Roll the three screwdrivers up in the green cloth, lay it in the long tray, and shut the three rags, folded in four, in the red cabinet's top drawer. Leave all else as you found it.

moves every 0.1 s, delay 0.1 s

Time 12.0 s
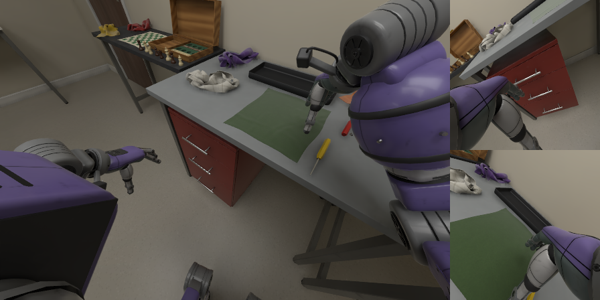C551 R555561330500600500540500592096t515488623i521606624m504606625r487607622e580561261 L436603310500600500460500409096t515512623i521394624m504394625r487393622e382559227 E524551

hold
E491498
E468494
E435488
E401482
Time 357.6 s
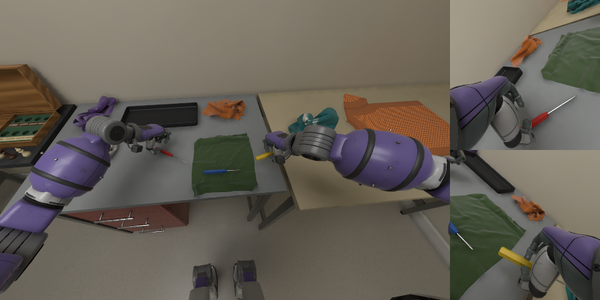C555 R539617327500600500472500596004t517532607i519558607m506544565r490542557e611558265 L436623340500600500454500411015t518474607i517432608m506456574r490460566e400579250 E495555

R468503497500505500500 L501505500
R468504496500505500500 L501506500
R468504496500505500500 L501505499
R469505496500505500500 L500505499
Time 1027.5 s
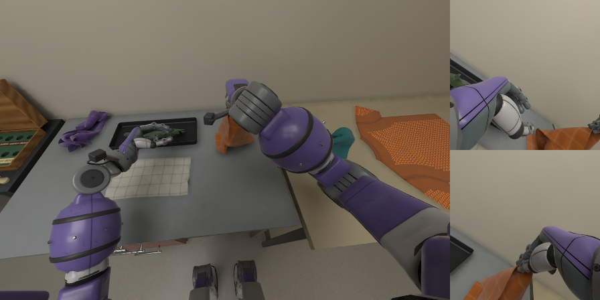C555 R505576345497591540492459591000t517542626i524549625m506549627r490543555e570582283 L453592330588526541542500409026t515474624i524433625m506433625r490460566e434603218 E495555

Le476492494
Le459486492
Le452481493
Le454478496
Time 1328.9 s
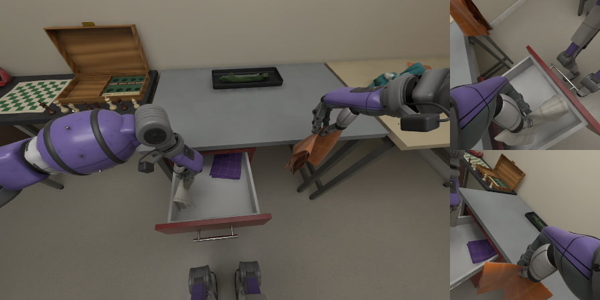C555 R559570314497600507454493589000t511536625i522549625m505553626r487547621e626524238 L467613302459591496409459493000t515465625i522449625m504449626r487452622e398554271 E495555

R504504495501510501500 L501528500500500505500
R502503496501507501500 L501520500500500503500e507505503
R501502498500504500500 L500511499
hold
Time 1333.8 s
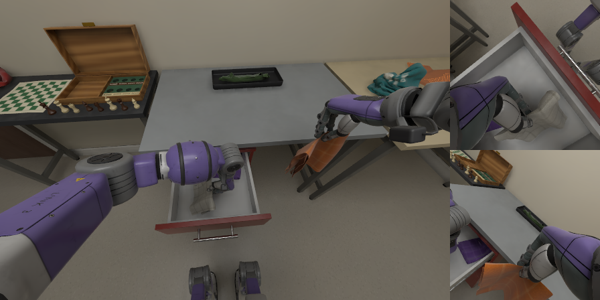C555 R561571313497600508467491594000t511536625i522549625m505553626r487547621e626523234 L487646304428569494431428495000t515464625i522450625m504449626r487452622e439572283 E495555

hold
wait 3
L503503500500500499500
L506506501500500498500
L509508501500500498500
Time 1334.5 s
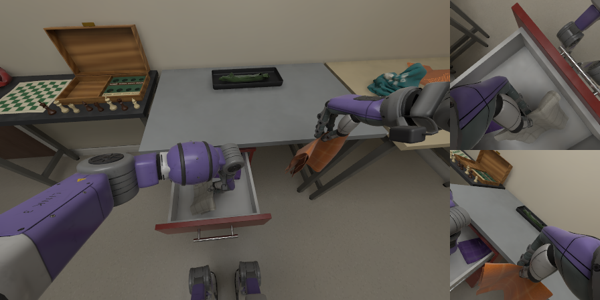C555 R561571313497600508467491594000t511536625i522549625m505553626r487547621e626523234 L488647304429570495430429495000t515464625i522450625m504449626r487452622e440573283 E495555

L510509501501500497500
L510510501501500496500e506502500
L511510500500500496500
L511510501500500497500
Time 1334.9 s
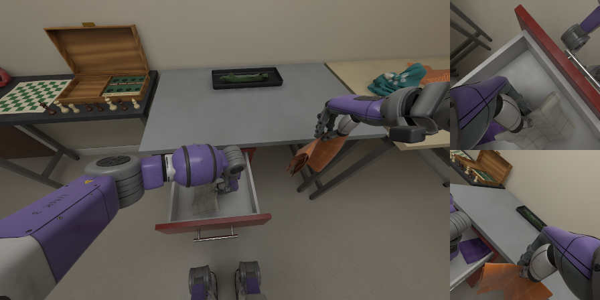C555 R561571313497600508467491594000t511536625i522549625m505553626r487547621e626523234 L492651304432573495427432495000t515464625i522450625m504449626r487452622e443574283 E495555

L511510501501500497500
L510509501501500495500
L509509501501500493500
L509509501501500492500
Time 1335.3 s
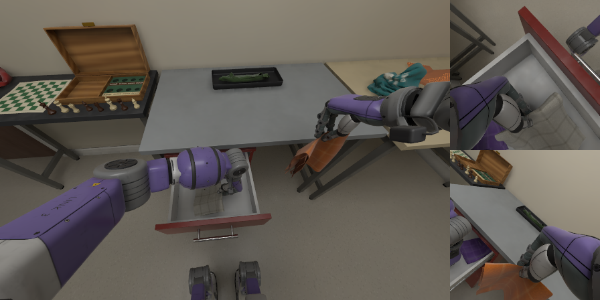C555 R561571313497600508467491594000t511536625i522549625m505553626r487547621e626523234 L497655305437577495423437494000t515464625i522449625m504449626r487452622e446576282 E495555

L509508500501500490500
L509508500501500489500
L509508501501500489500
L509508501501500489500
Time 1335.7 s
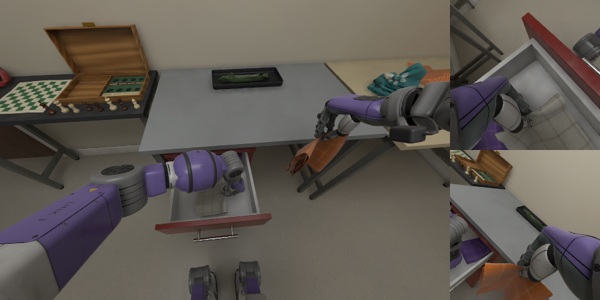C555 R561571313497600508467491594000t511536625i522549625m505553626r487547621e626523234 L501659305448586496415448493000t515464625i522449625m504449626r487452622e444578279 E495555

L508508501501500489500
L507507500501500491500
L505505500500500493500
hold
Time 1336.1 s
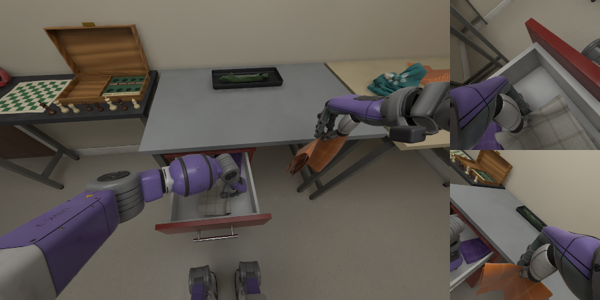C555 R561571313497600508467491594000t511536625i522549625m505553626r487547621e626523234 L505663305461592497408461493000t515464625i522449626m504449626r487452622e441581277 E495555

hold
L501500500
hold
L500500500500500499500
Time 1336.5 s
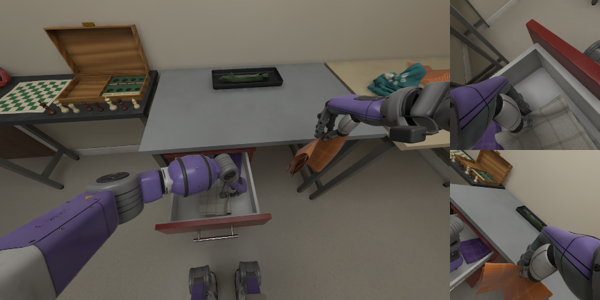C555 R561571313497600508467491594000t511536625i522549625m505553626r487547621e626523234 L506663305462593497408462493000t515464625i522449626m504449626r487452622e441581276 E495555

L501501500501500497500
L504502500501500494500
L506504500501500491500
L507504500501500489500
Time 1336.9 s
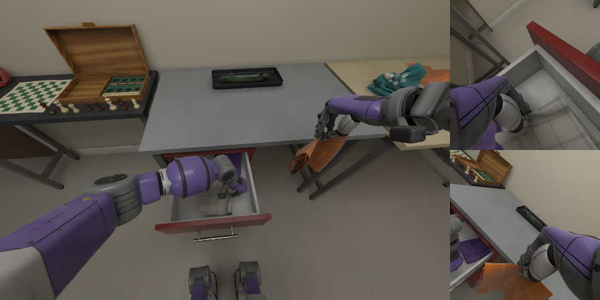C555 R561571313497600508467491594000t511536625i522549625m505553626r487547621e626523234 L507664306468595498405468493000t515464625i522449626m504449626r487452622e440582275 E495555

L507503500501500489500
L507503500501500488500
L507503501501500488500
L506502500501499488500
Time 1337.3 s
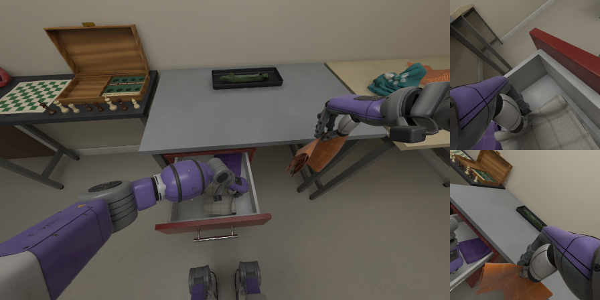C555 R561571313497600508467491594000t511536625i522549625m505553626r487547621e626523234 L511665306485599499401485493000t515464625i522449626m504449626r487452622e437584272 E495555

L506502500501500488500
L507501500500500488500
L507501499500500489500
L506501500501500489500
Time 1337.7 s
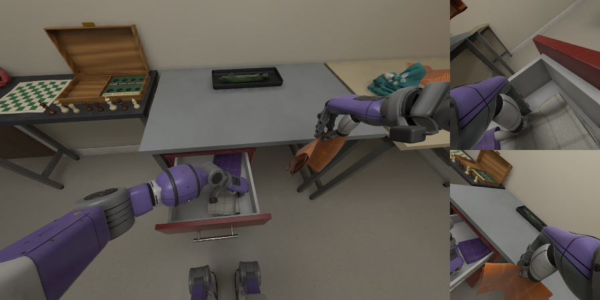C555 R561571313497600508467491594000t511536625i522549625m505553626r487547621e626523234 L514666306501600500400501492000t515464625i522449626m504449626r487452622e435586269 E495555

L505502500501500490500
L503501501501500493500
hold
L501500500500500499500
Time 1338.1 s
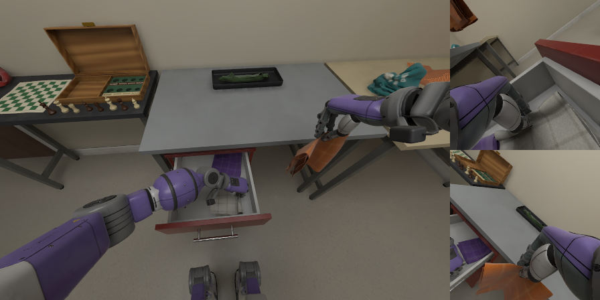C555 R561571313497600508467491594000t511536625i522549625m505553626r487547621e626523234 L516666306513599501401513493000t515464625i522449626m504449626r487452622e435589266 E495555

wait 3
Lt504469486i497518492
Lt503477491i498511495m500504497r500497500
Lt501493497i499495500m500494499r500487501
Lt500505500i499493499m500489500r500486500
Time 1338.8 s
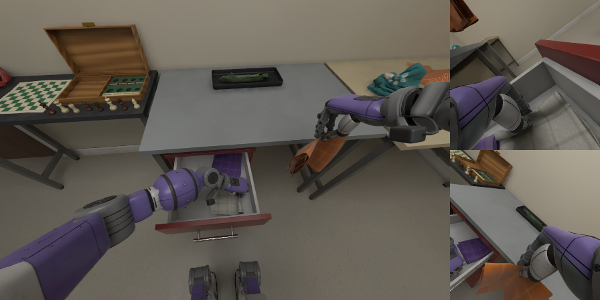C555 R561571313497600508467491594000t511536625i522549625m505553626r487547621e626523234 L517666306514599501401514492001t515464625i522449626m504448626r487451622e435589265 E495555

Lt500508500i500488499m500489499r501491499
Lt500510501i500489499m500492500r500494499
Lt500505500i500494500m500497500
Lt500501500
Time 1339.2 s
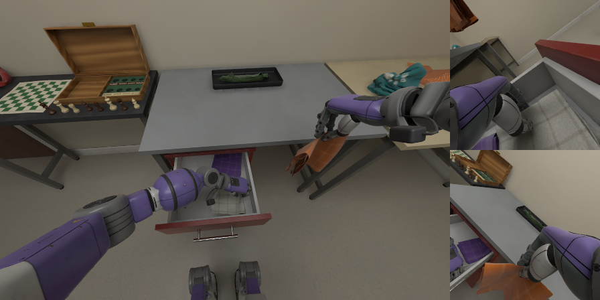C555 R561571313497600508467491594000t511536625i522549625m505553626r487547621e626523234 L516666306514599501401514492018t515470624i521436625m504437625r488438622e435589265 E495555

Lr500499500
hold
Lm500498500
Lm500498501
hold
L500499500
L500497500m500498500e497497503
L500494500e495496504
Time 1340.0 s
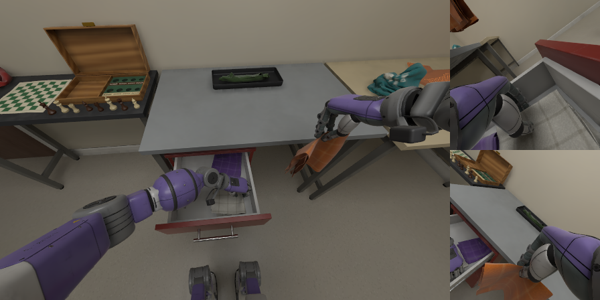C555 R561571313497600508467491594000t511536625i522549625m505553626r487547621e626523234 L516666306514599501401514492020t515471624i521435625m504436626r487435622e435589265 E495555

L500489500e492495504
L499485500
L499482500
L498479500
